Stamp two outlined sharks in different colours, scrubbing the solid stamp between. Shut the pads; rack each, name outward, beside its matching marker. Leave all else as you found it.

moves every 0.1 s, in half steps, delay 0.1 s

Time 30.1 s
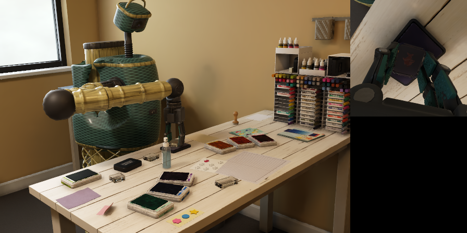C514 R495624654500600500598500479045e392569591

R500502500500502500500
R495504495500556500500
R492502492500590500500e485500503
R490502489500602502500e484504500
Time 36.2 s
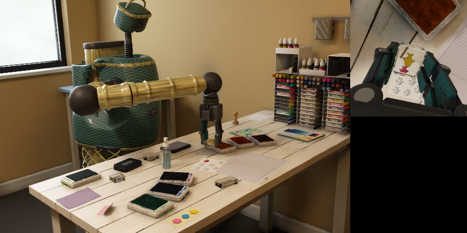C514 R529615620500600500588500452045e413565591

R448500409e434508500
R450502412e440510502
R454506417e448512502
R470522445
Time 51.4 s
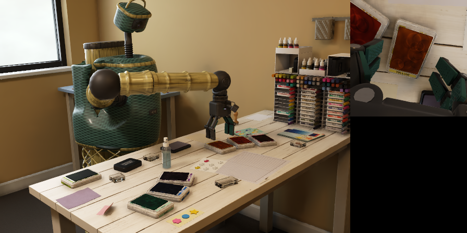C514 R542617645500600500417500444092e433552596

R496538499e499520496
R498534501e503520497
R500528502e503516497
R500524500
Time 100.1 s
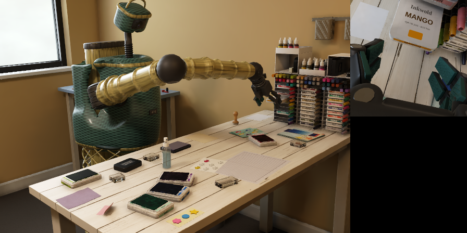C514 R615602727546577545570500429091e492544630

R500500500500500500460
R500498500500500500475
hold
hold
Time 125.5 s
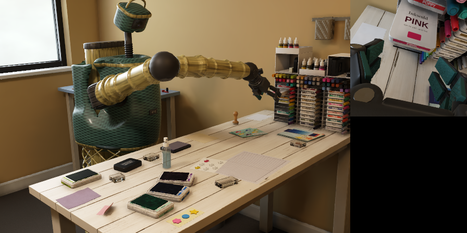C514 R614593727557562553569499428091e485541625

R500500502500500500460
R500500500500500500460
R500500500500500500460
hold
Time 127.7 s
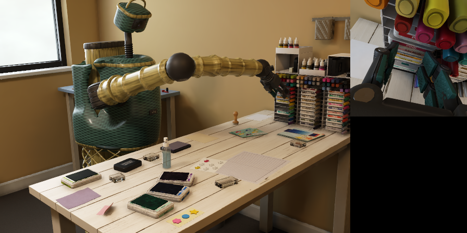C514 R631591742556563554570499428047e501544640

hold
hold
R479500478e479504474
R455500456e457502450
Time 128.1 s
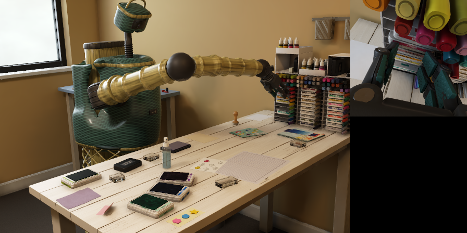C514 R631591742556562554570499428047e502544641

R434498434e438498435
R427500427500500502540e426496431
R432506424499504506540e428488441
R437510419497510512540e429478452
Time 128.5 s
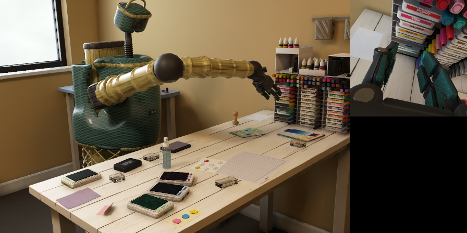C514 R616592725557563553568500427063e486542625

R438512417496514516529e430476458
R437514413496514516500
R435514410496514516500
R435514410496514516500e428482464
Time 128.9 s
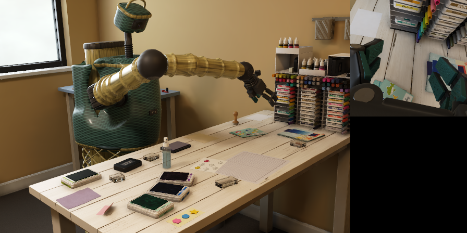C514 R604595709556569546561504421092e474538619

R435514412496512516500e428490464
R437514411496512516500e429490468
R437514411494514515500e429490472
R435514410494514517500e430492475
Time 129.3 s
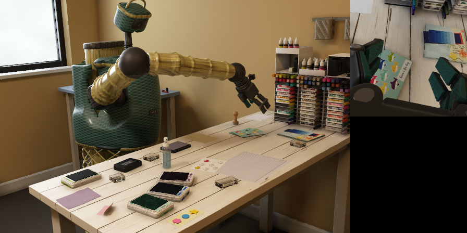C514 R589598687552576538551508414091e454534609

R435512410496514517500e430496475
R437514411496514516500
R437514411496514516500
R435514412494514515500e432498483
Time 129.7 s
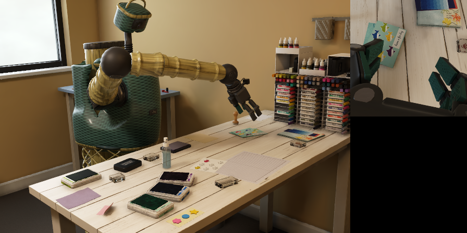C514 R575601668547583531541510409092e439533604

R435514410494514515500e434502484
R436514408496514516500e436506484
R437512411496514516500e439500489
R437514411496514517500e443504490
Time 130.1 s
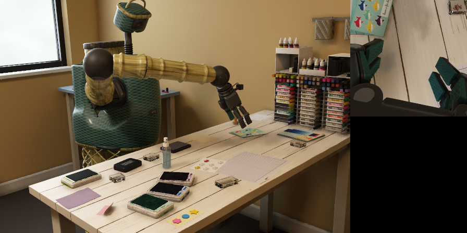C514 R563603651542587525531511406091e428534601

R437514411494514517500e442504492
R435516410494514515500e444506493
R435514410494514515500e446506495
R435512410496514516500e448506495
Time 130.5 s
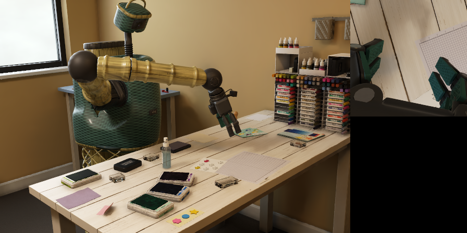C514 R548607629534593517519511402092e411536598

R437512411496514516500e451508496
R437512411494514515500e455508497
R436514408494514517500e457510498
R436512408496514516500
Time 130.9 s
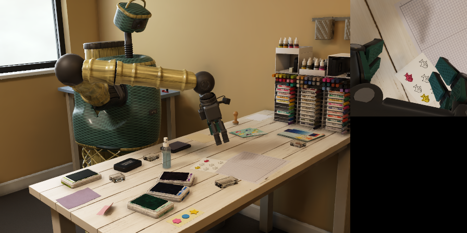C514 R534610610526596511507509401092e401539598

R437514411496514516500
R437512411494514515500
R435512410494514517500e469512499
R436512408494514517500
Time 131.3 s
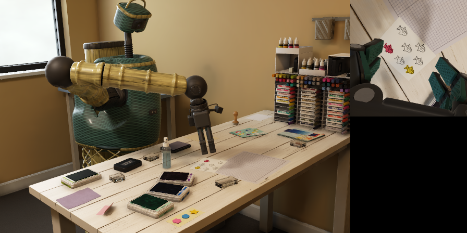C514 R523612593518598507498507400092e394540598

R435514410494514515500
R437512411494514515500
R437512413496514516500e482510500
R440512417496514516500e486512499
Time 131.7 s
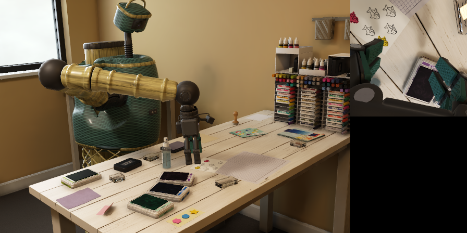C514 R509615574508600503487504401092e388542598

R453510433495512511500e492506500
R468504453496508509500e498502500
R485500478e502502499
Re502498500
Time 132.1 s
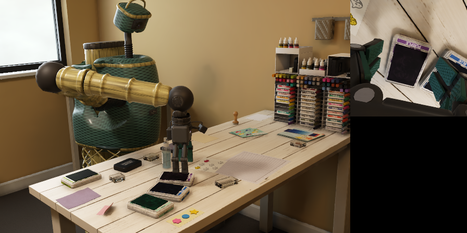C514 R500617561501600501479501402092e386544597

hold
hold
hold
hold
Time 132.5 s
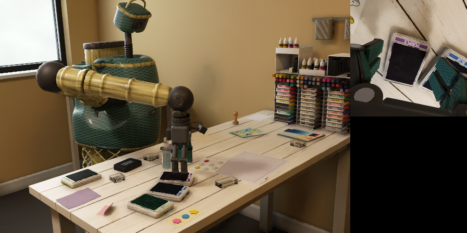C514 R500617561500600500479500402091e386544597

R500514502
R499528504498500501500
R499534504
R501530502
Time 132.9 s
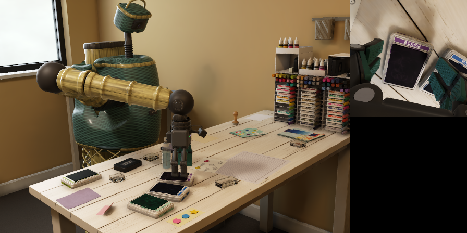C514 R500621561500600499479499402092e386544597

R501526502
R500522502
R500516502
R500508502
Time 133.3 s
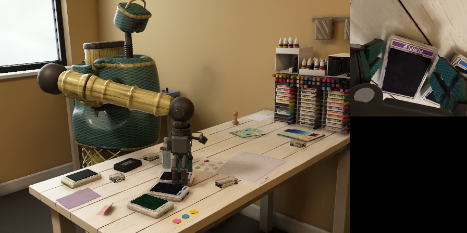C514 R500627561500600499479499402092e387546597

hold
hold
R500500500500500500486
hold
hold
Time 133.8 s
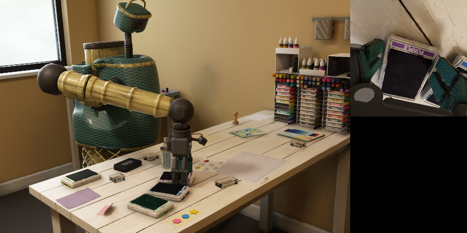C514 R500628561500600499479499402089e387546596

R502498500
hold
hold
R500498502500500500490
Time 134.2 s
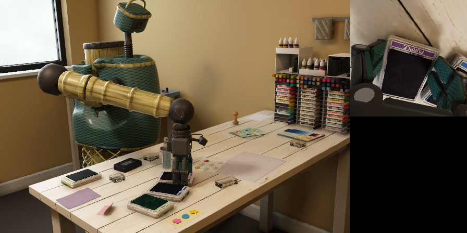C514 R500628561500600499479499402084e387546596

hold
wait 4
R501498502
hold
hold
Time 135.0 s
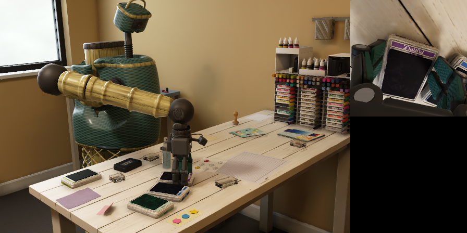C514 R500628561500600499479499402083e387546596

hold
R504470507e500494502
R512446519500502500500e501484504
R530454546500514502500e515474506
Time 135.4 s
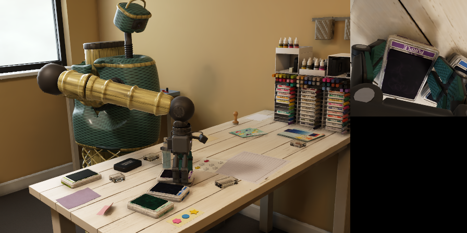C514 R501622563500600499479499402083e387544597

R546482573500528502500e534474504
R557498588500534502500e544472505
R560498593500534500500e550470506
R561496597500534500500e554468507
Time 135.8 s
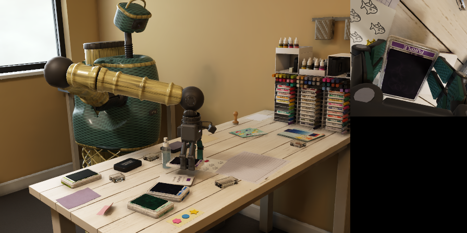C514 R510620578499600499460498408083e393540598

R561498597500534500500e558470508
R561500595502534499500e561468511
R563500596502534499500e567468514
R563498598500534500500e570466517
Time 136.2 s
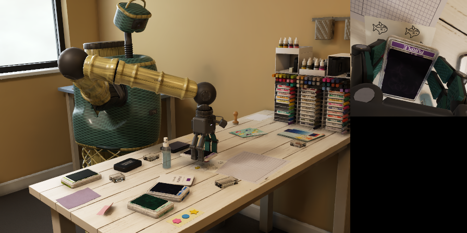C514 R525620601499600499436499424083e409531601

R561498597500532500500e571468519
R561498597500532498500e573468522
R561498595502534499500e576470525
R561498595502534500500e581470530
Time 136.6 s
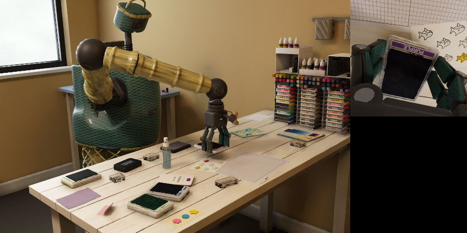C514 R538620622499600499419499442083e426524606

R561498595500534500500e582470534
R561498595500534500500e579472538
R557502588500532498500e575476537
R540516563500522498500e559490527
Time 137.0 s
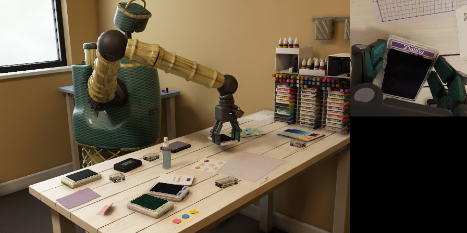C514 R549620640498600499408498461083e439519612

R523530539502512499500
R510542517
R503544503
R500532500500500500500
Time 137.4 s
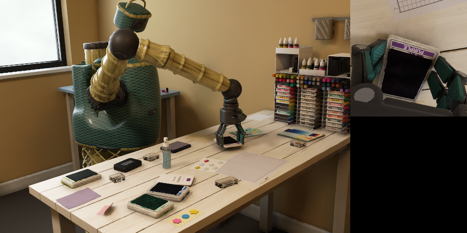C514 R554628647499600500405499469083e450519616

R498516500
R500506500e501506496
Re501506496
hold
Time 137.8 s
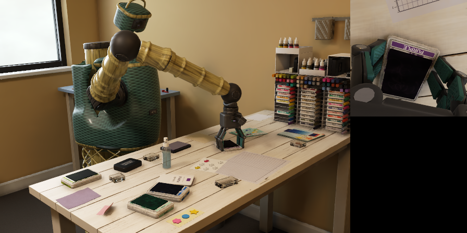C514 R554630647500600500405500469083e451520615

hold
R500502500500500502510
R500502500500500502508
hold
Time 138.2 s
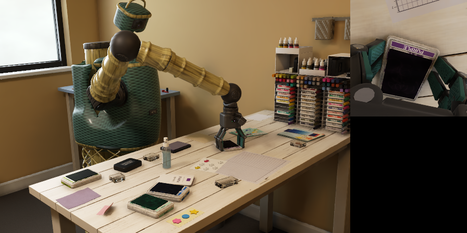C514 R554631647499600500405499469092e451520615

hold
R500484502
R500458500e485486503
R493444488500496500500e470486497
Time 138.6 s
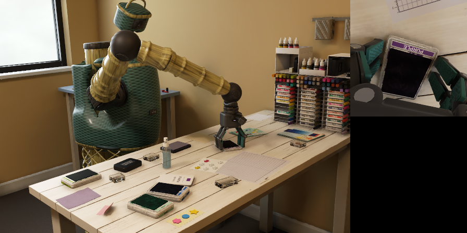C514 R554627647499600500405499469091e450518616

R477450466500488500500e454494487
R463468442500480500500e438506475
R453486425500472500500e428518466
R446498417500470500500e426526465
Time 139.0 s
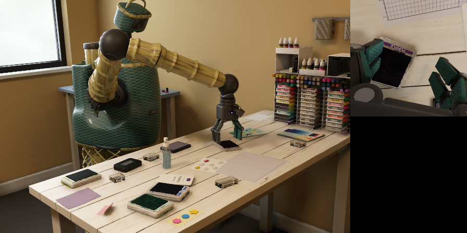C514 R548619638499600500409499459091e441518613

R443500412500470500500e424528467
R443500412500470500500e425530469
R445498413500468500500e428528474
R445500414500468502500e431528477
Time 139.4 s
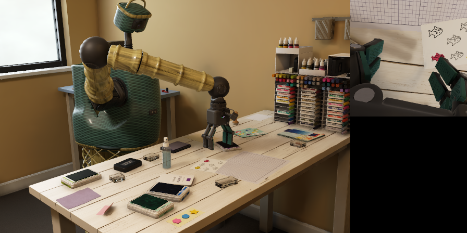C514 R534619616500600500423500437091e421526604

R445498414500470502500e432526481
R445498413498470500500e434530484
R445498413498470500500e436532484
R445500414500470502500e441530488
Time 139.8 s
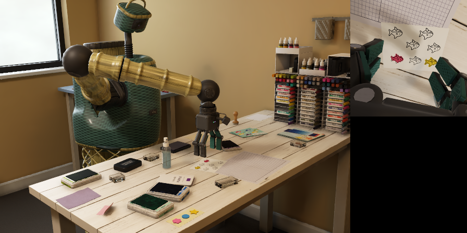C514 R522619597500600500439500421091e406533600

R445500414500470502500e445528491
R445500414498468500500e446528493
R445498413498468500500e448528493
R445498413498470500500e452528494
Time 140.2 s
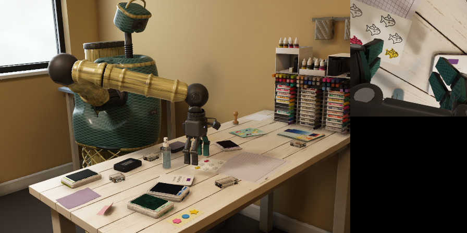C514 R510619579500600500460500409091e394539598

R447498415500470500500e460524496
R454498429500474502500e470520497
R467498449498482501500
R483498469498490501500
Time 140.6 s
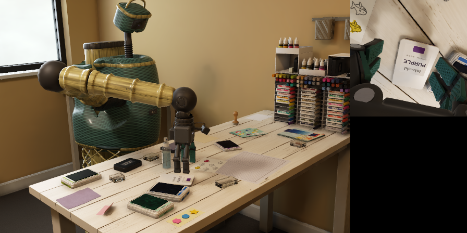C514 R501619563500600500477500403091e387544597

R493498488
hold
R501498502498500500500
hold
